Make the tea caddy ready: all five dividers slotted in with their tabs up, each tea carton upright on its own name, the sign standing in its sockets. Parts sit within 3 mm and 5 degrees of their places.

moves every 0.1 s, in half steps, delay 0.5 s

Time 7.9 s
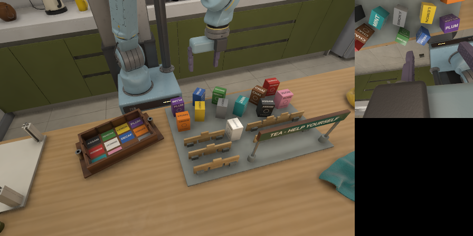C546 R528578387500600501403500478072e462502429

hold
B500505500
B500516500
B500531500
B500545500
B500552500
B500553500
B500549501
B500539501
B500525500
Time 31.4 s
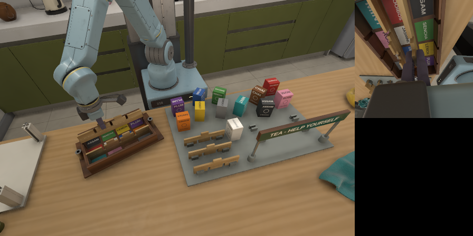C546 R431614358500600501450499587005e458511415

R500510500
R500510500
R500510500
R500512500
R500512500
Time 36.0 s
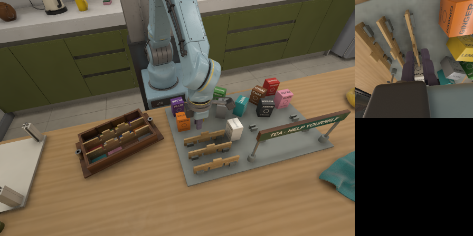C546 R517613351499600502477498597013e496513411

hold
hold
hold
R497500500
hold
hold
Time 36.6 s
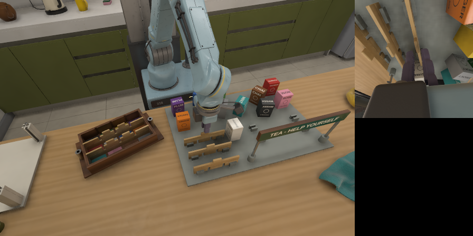C546 R519616350499600501478498597013e497514410

hold
R500510500
R500520500499500498500
R500530500
R498532501
R500532503
R500524503
R500510503
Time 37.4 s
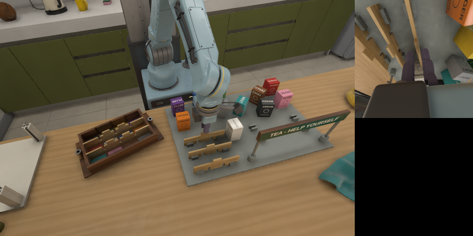C546 R519618350499600501477499597013e497515409

hold
R500500500
hold
R500500500500500500493
hold
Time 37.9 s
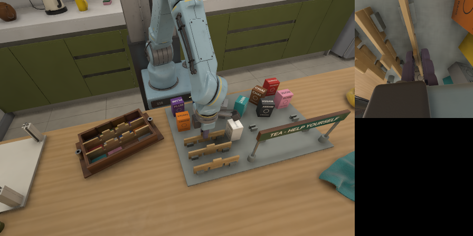C546 R519625351500600501478499597013e499517406

hold
hold
R500500500500500500497
hold
R500498500
R500488500
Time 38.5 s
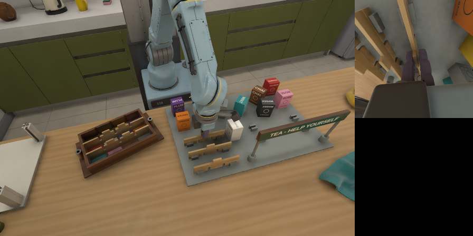C546 R519625351500600501478499597005e499517406

R497476500
R493456500
R484440499500498500500
R460436499500486500500
R436442500500474500500
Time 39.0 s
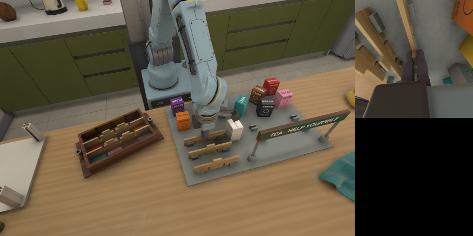C546 R519624351500600501478499597005e498517407

R426456500500462500500
R426470500502454499500
R424482498501450502500
R423488499501450502500
R426492500500450500500
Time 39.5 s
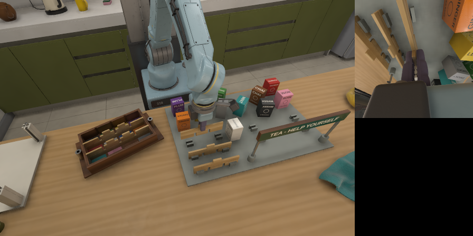C546 R513611351500600501471499596005e491510414

R424494498500450500500
R426496497500450500500
R424500498500450500500
R424500498500452500500
R426500500501452502500e458502501
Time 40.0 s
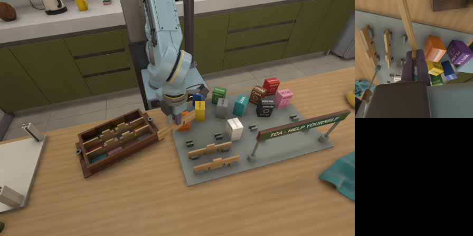C546 R492605351500600501433499574005e480508417

R424500498501450502500
R423500499500450500500
R424502498500450500500
R426504500500450500500
R424506498500450500500
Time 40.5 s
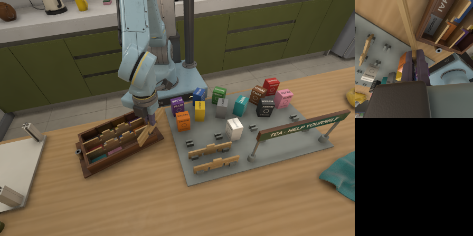C546 R472604350500600501407499536005e470508418

R424506498500450500500
R424510498500450500500
R426514500498454501500
R430524499498464501500
R440530499500478500500
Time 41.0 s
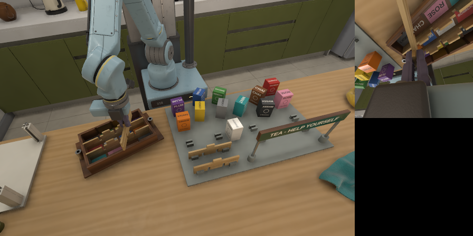C546 R451605350499600502400500490005e459509417

R463530500500490500500
R483524500
R497514500
R500506500
hold
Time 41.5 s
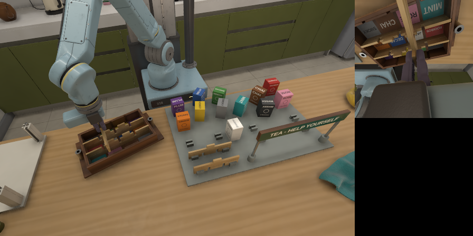C546 R432609349499600501412500452005e448513415

hold
hold
R500502500
R500506503499500498500
R500510503
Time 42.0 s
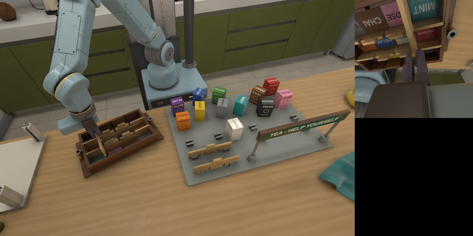C546 R428613349499600501414500450005e447515413

R498512501
R500512500
R500510500
R500510500
R500512500
R500510500
R500510500
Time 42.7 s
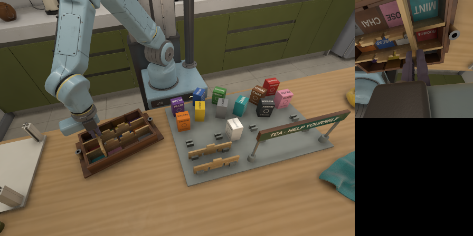C546 R428616350500600500414500450005e446515413

R500510500
R500510500
R500510500
R500510500
R500512500
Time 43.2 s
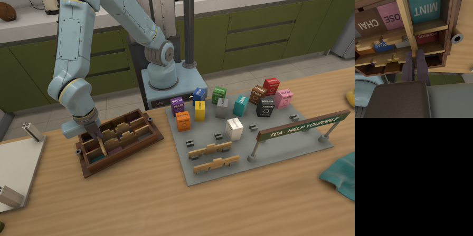C546 R428618350500600500413500450005e445516411

R500510500
R500510500
R500510500
R500512500
R500510500
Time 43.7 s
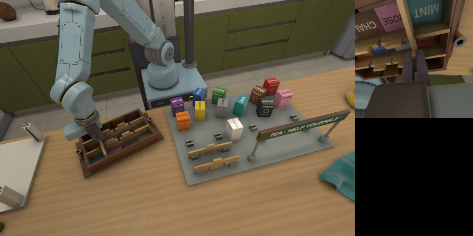C546 R428621350500600500414500450005e444518410

hold
hold
hold
R500500500500500500507
hold
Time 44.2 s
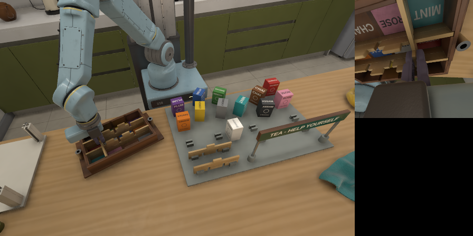C546 R428624350500600500413500450005e444519409

hold
hold
R500496500
R503486500
R503470500
R506456501
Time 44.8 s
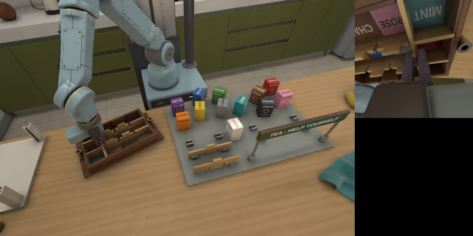C546 R428625350500600500414500450013e444519409

R523454498500496500500
R550456494500490500500
R575466490502478499500
R590474492502466499500
R599484490500460500500
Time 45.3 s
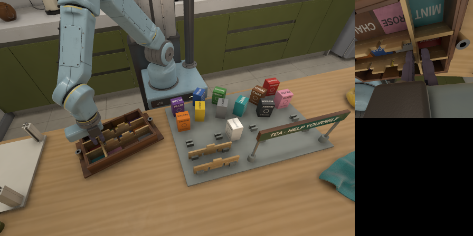C546 R429620350500600500414500450013e446516411

R601490489500456500500
R603494489500454500500
R603498489500456500500e523502488
R602498490500456500500
R601500489500456500500
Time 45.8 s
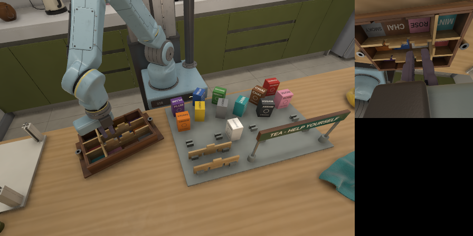C546 R446611348500600501425500434013e454512414

R603500489500456500500
R605500488500454500500
R601502489502456499500
R602504490502456499500
R603506489500456500500
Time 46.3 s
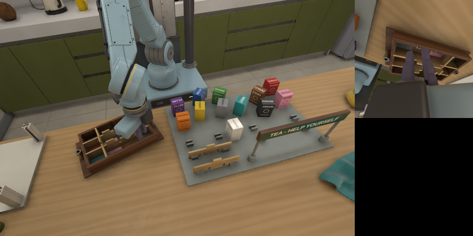C546 R476609345499600501462500407013e462512411

R599510490500458500500
R589514490500466500500
R576520492500478500500
R553524494499488498500
R528524497
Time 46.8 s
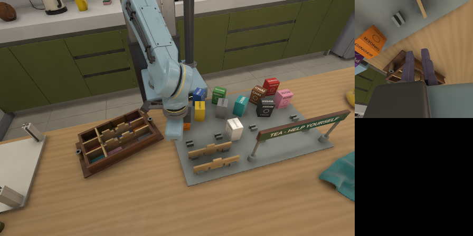C546 R502610342499600501500501400013e471516403

R509516499
R502508499500500500500
hold
hold
hold
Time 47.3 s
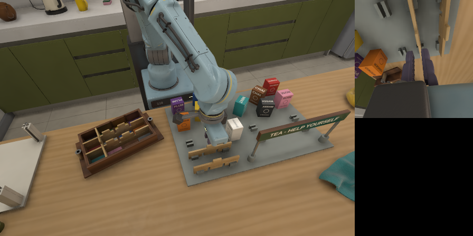C546 R521615340499600501523501403013e479522395

R500508500
R498520501
R500530500
R499534498
R500530497499500498500
R500524497
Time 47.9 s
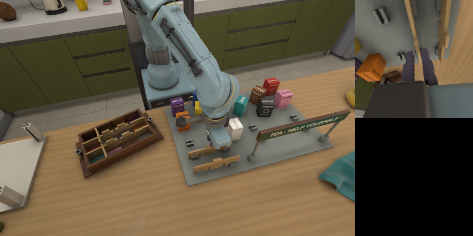C546 R522617340499600501523501403013e479523395

hold
hold
hold
hold
R500500500500500500493
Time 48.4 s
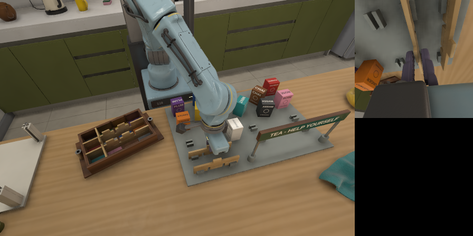C546 R522624339500600500523500403013e480526391

hold
hold
R500500500500500500497
hold
hold
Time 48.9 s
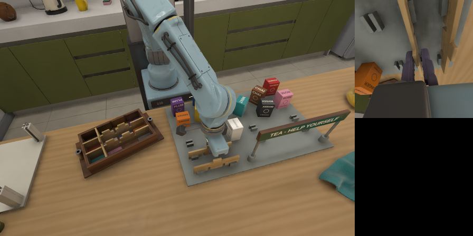C546 R522625339500600500523500403011e480526391

hold
R500490500
R498476501
R492456503
R482444506500504500500
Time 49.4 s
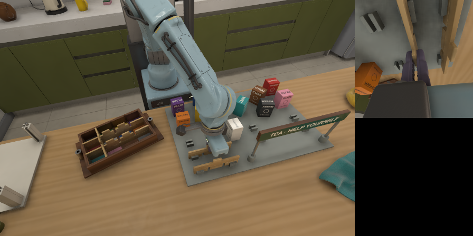C546 R522625339500600500523500403005e480526391

R454442511500514500500
R430448516501526502500
R410460518501536502500
R405474519500544500500
R400486523500550500500e460474544
R402492522500550500500e465478540
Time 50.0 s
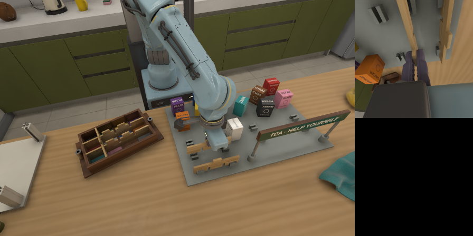C546 R519615340500600500520500402005e477520398

R402496522500548500500
R402496522500548500500
R402498522500550500500
R404500520500548500500
R402502522501548502500
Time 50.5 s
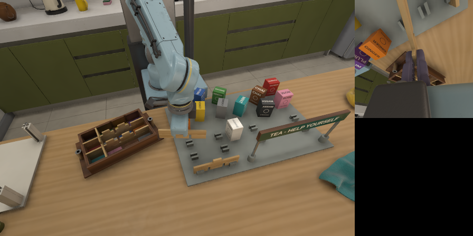C546 R494607346500600500482500402005e467512411

R401502520501550502500
R404504520500548500500
R408508520500544500500
R420518519500532500500
R436526514500520500500
